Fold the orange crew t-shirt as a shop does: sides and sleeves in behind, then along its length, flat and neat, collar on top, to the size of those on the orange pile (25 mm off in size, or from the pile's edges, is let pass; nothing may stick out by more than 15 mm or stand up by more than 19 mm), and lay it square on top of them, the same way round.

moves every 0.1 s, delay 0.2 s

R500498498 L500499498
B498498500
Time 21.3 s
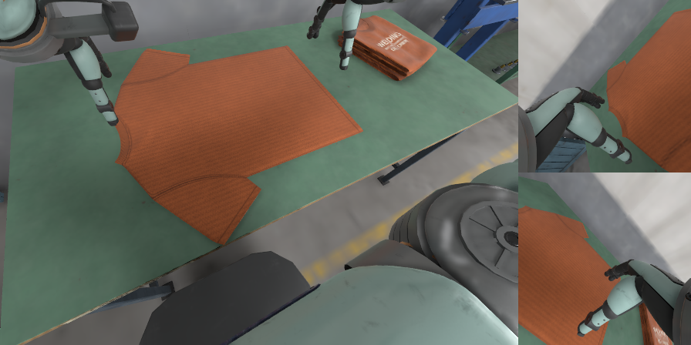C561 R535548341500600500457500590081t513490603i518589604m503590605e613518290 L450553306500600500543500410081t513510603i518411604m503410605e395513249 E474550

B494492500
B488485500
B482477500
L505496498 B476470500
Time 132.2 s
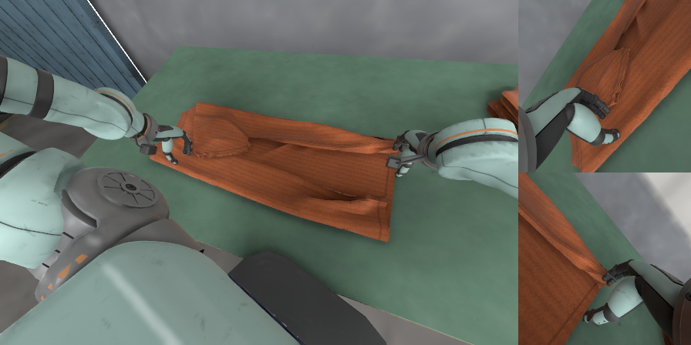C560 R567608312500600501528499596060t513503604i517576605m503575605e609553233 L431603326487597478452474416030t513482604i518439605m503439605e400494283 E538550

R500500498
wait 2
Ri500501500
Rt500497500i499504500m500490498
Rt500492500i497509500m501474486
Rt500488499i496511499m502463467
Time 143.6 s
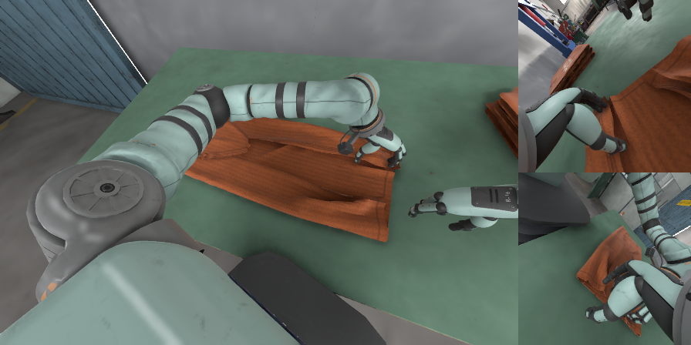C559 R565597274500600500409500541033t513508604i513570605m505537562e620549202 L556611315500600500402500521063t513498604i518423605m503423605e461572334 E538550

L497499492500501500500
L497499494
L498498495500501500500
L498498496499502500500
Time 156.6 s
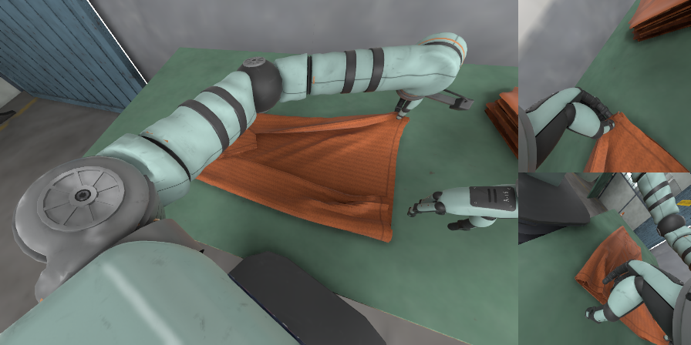C559 R564597274500600500409500541033t513508604i513570605m505537562e620549203 L576603344497600497446496416001t513465603i517452604m503452604e489558328 E538550

L496498492502501499500
L497498492501501499500
L497498492501501499500
L496498493502501498500
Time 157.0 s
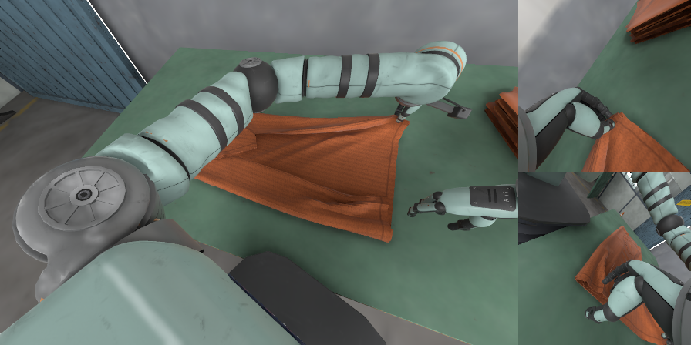C559 R564597274500600500409500541033t513508604i513570605m505537562e620549203 L575603340499600499445499417001t513465603i517452604m503452604e488559329 E538550

L496497492502501498500
L496496492502501499500
L496496492502501499500
L496496492502501498500
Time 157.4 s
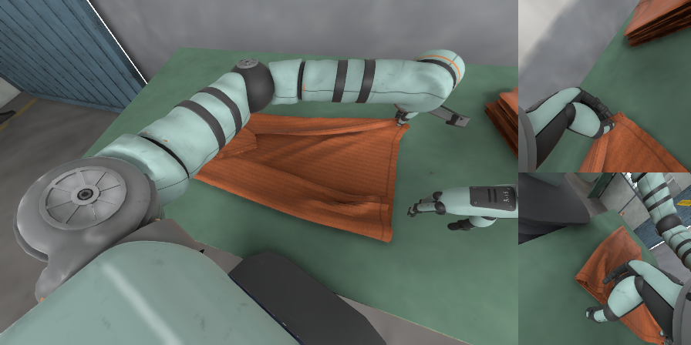C559 R564597274500600500409500541033t513508604i513570605m505537562e620549203 L574602337501600502444503417001t513465602i517452604m503452604e486559330 E538550

L496496491502501498500
L496496491503501499500
L497497491502501499500
L497497491502501498500
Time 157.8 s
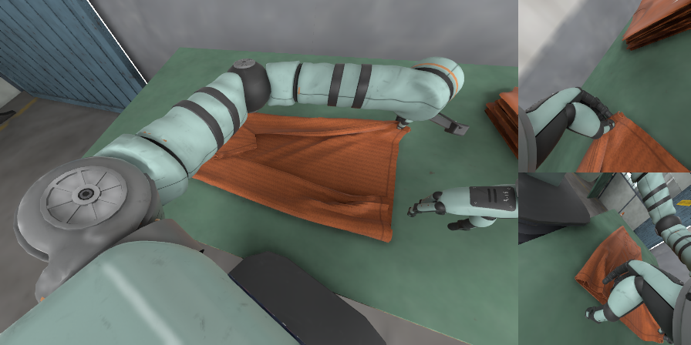C559 R564597274500600500409500541033t513508604i513570605m505537562e620549203 L573601334504600506443507418001t513465602i517452604m503452604e485560330 E538550

L496497492502501498500
L496498492502501499500
L496500492502501499500
L497500492502501498500
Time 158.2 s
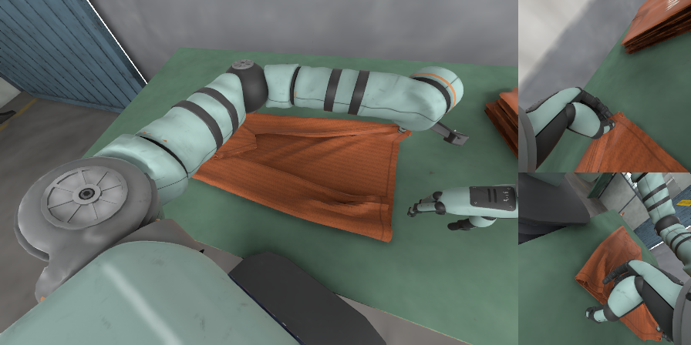C559 R564597274500600500409500541033t513508604i513570605m505537562e620549203 L572601330506599509441511420001t513465602i517452604m503452604e484560331 E538550

L497500492502501498500
L497501492502501498500
L497502492503501498500
L496502492
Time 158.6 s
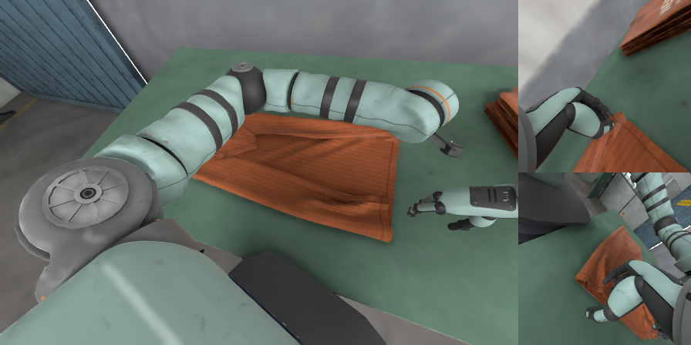C559 R564597274500600500409500541033t513508604i513570605m505537562e620549203 L571602327509599512441515421001t513465602i517452604m503452604e483562331 E538550

L497503493502501499500
L497503494502501498500
L497503494502501498500
L497503495502500498500e501502501
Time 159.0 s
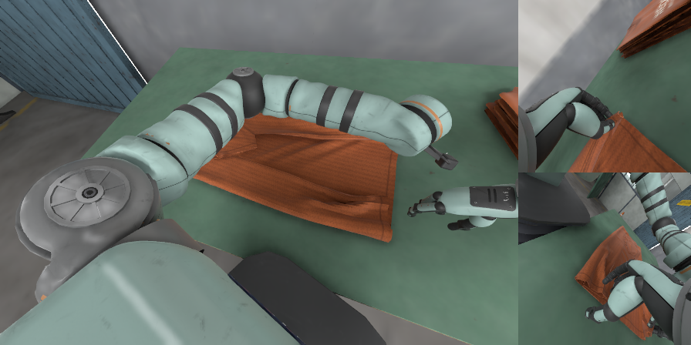C559 R564597274500600500409500541033t513508604i513570605m505537562e620549203 L570604325512598515440519422001t514465602i517452604m503452604e482564331 E538550

L498504495502500498500
L498505496502500499500
L498505496502500499500
L497506496502500499500
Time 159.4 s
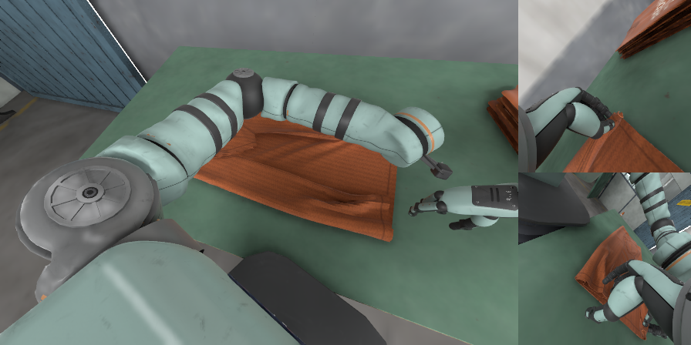C559 R564596274500600500409500541033t513508604i513570605m505537562e620548202 L570605322514597518440523423001t514465602i517452604m503452604e482565330 E538550

L497506496502500499500
L498505497502500498500
L499503498
L499500499501500499500
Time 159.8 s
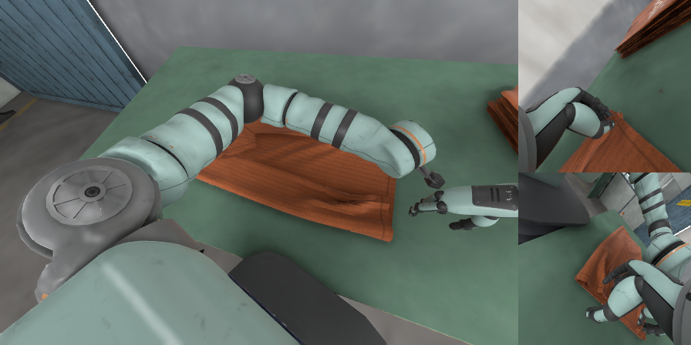C559 R564596274500600500409500541033t513508604i513570605m505537562e620548203 L569608321516596521441527424001t514465602i517452604m503452604e482567330 E538550

hold
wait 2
L499499499
L499499498499501500500
L500499498
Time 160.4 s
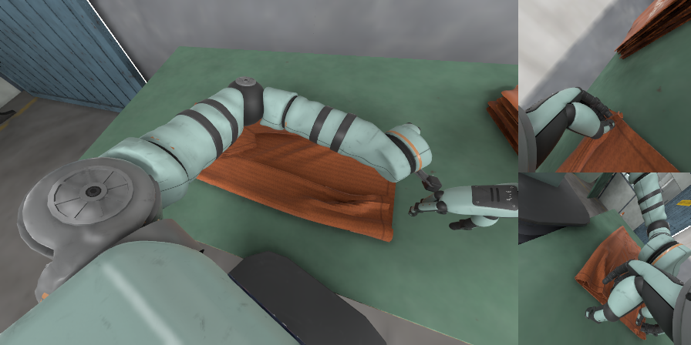C559 R564596274500600500409500541033t513508604i513570605m505537562e620548203 L569609321517596522441528424001t514465602i517452604m503452604e482568329 E538550

L500499497
L500499496500500501500
L501499495499501501500
L501498495
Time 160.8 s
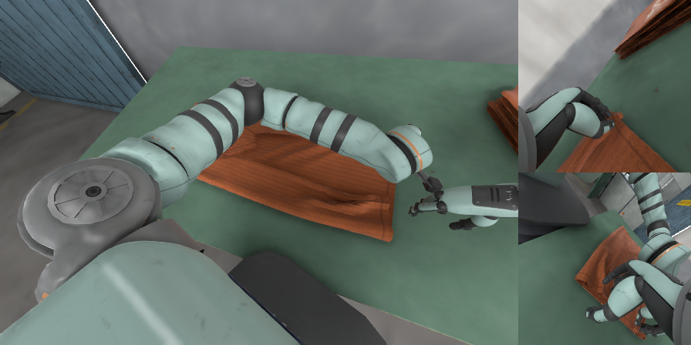C559 R564596274500600500409500541033t513508604i513570605m505537562e620548203 L570609320516596521440527424001t514465602i517452604m503452604e482568329 E538550

L501499496
L501499496499501500500
L500499496
L500498497
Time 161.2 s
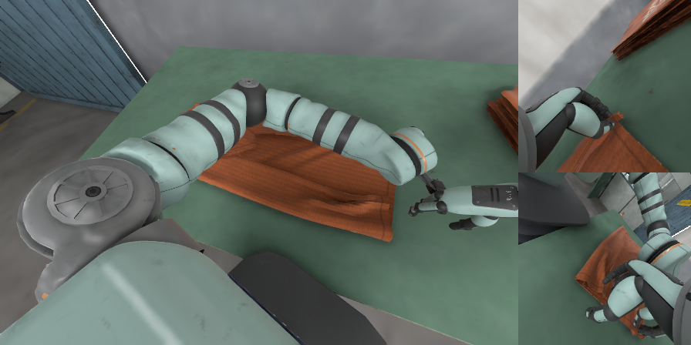C559 R564596274500600500409500541033t513508604i513570605m505537562e620548203 L571609318516597519439525425001t514465602i517452604m503452604e483568328 E538550

hold
L499499498499500501500
hold
L499498499499501501500
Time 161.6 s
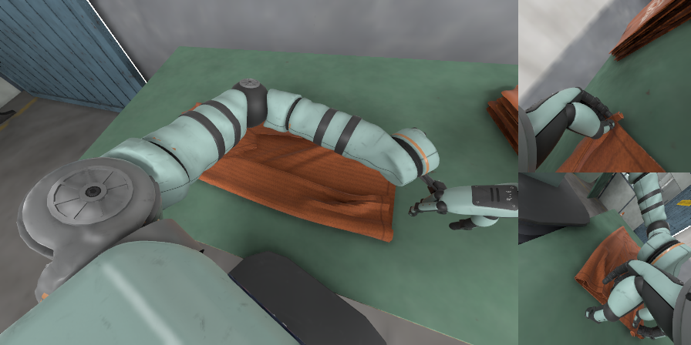C559 R564596274500600500409500541033t513508604i513570605m505537562e620548203 L571610317515597519439524425001t514465602i517452604m503452604e484568328 E538550

L499497500499501501500
L499498500498501501500t500496499i500504499m500501500
L499498499497501502500t500504501i500499500m500498500
L499498499498501502500t499509502i500496501m500496501
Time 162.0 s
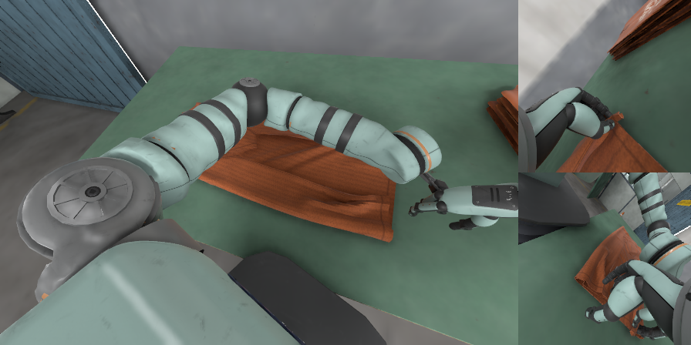C559 R564596274500600500409500541033t513508604i513570605m505537562e620548203 L571610317514598516437521425001t514465602i517452604m503452604e484568329 E538550

L499498499498501502500t499509502i500495501m500496501
L499498499498500502500t499510501i500493501m500494501
L499498499498500502500t500504500i500497500m500497500
L498497498497501502500t500506500i500495500m500495500
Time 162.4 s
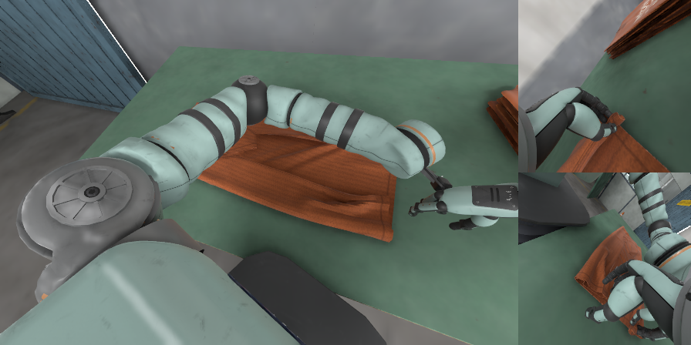C559 R564596274500600500409500541033t513508604i513570605m505537562e620548203 L571609317510599513436516425017t512475604i518446605m503446605e484567329 E538550

L498497498497501502500t500502500i500499500m500498500
L499497499498501502500t500506500i500494500m500494500
L499497499498501502500t500502500i500498500m500498500
L499495499498503501500t500505500i500495500m500495500
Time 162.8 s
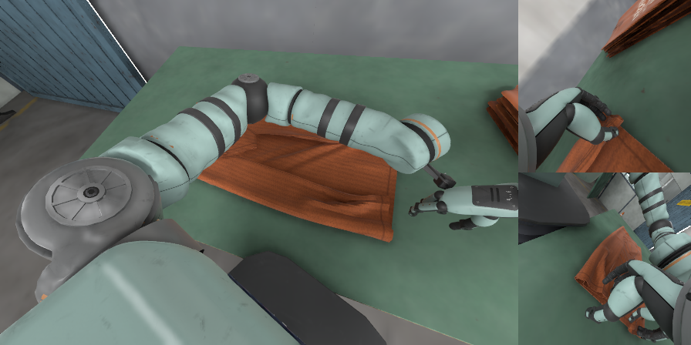C559 R564596274500600500409500541033t513508604i513570605m505537562e620548203 L570609316508599509434512425023t512479604i518443605m503443605e484566329 E538550

L498493498499506501500t500502500i500498500m500498500
L498491498499508501500t500504500i500496500m500496500e496491504
L498488498499508501500i500498500m500498500
L498487498499507501500t501503500i500497500m500497500
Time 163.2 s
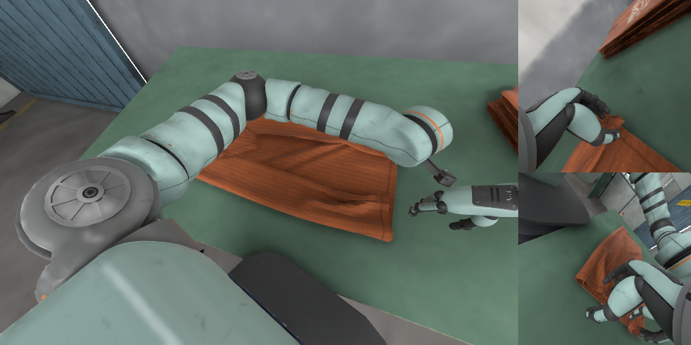C559 R564596274500600500409500541033t513508604i513570605m505537562e620548203 L570607316506600506428509431031t512482604i518439605m503439605e483563330 E538550

L498487499499507501500
L499489499499507501500t500503500i500497500m500497500
L499491499499508501500
L499493500499511501500i500498500
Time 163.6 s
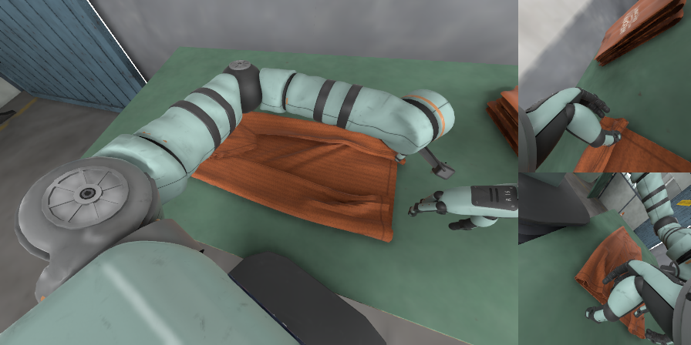C559 R564596274500600500409500541033t513508604i513570605m505537562e620549203 L570602315505600504421507439037t513485604i518436605m503436605e481560332 E538550

L499495500499514501500t500502500m500499500
L499496501499516501500i500499500
L498496502500516501500i500499500m500499500
L498497501500516501500t500501500
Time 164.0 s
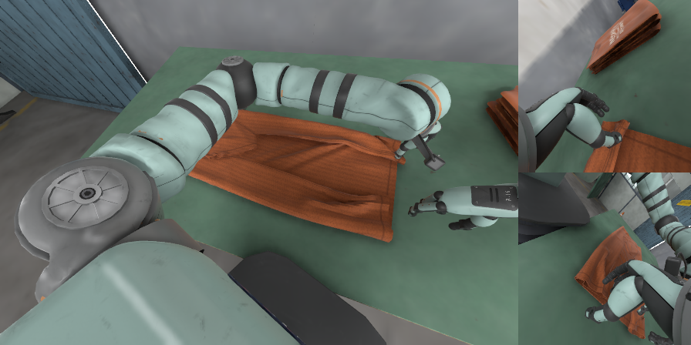C559 R564596274500600500409500541033t513508604i513570605m505537562e620549203 L570600315504600502410504456041t512487604i518434605m503434605e478559333 E538550

L498497502500516500500t500501500i500499500m500499500
L498496503500516500500i500499500
L498497503500517501500t500501500i500499500m500499500
L498497502500517501500t500501500i500499500
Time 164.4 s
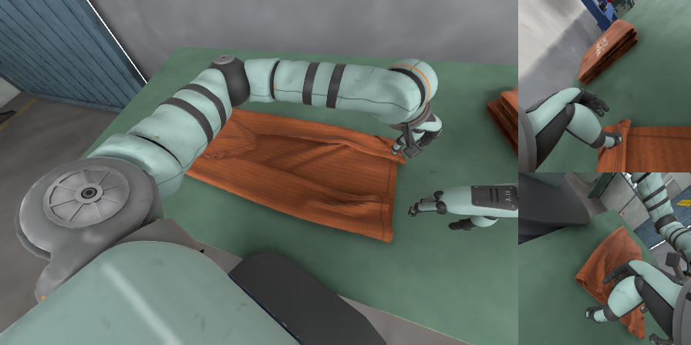C559 R564596274500600500409500541033t513508604i513570605m505537562e620549203 L570599316503600502402504479043t512488604i518433605m503433605e475559335 E538550

L499497502500516501500t500502500i500499500m500498500
L499497502500516501500i500499500
L498498502499516501500i500499500
L498498502500516501500i500499500
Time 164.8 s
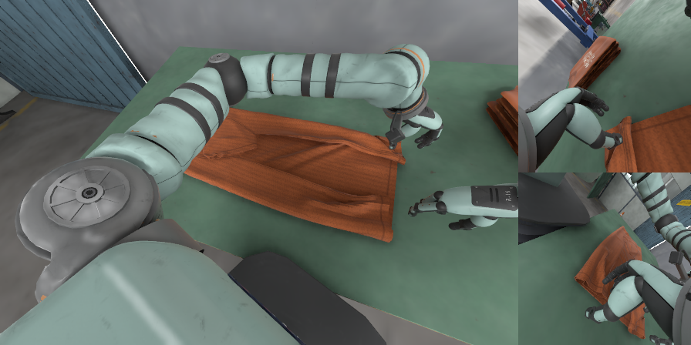C559 R564596274500600500409500541033t513508604i513570605m505537562e620549203 L570599318502600501400502504045t512490604i518432605m503431605e474558335 E538550

L499498501500516500500t500501500i500499500
L499498500500516501500i500499500
L499498500500515501500
L499498500500510500500
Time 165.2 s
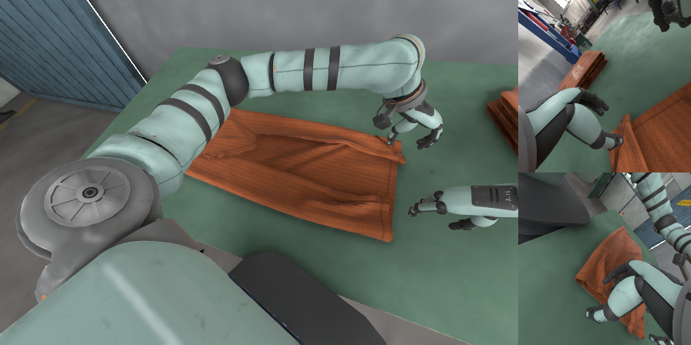C559 R564596274500600500409500541033t513508604i513570605m505537562e620549202 L569599318500600500405500531047t512491604i518431605m503431605e475559335 E538550

hold
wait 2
Rt500499500i500501500
Rt500495501i501506501m499501510
Rt500489501i503512501m498511529
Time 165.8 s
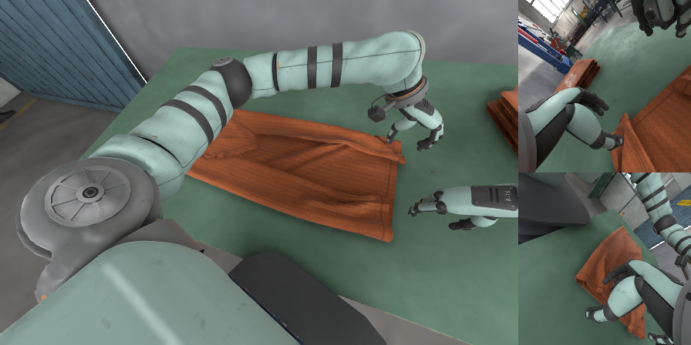C559 R564596274500600500409500541033t513508604i513571605m505537562e620549203 L569599319501600500407501537047t512491604i518431605m503431605e475560334 E538550

Rt500484499i504513500m498537540
Rt500486498i504513498m499549533
Rm500538516
Rm500525503
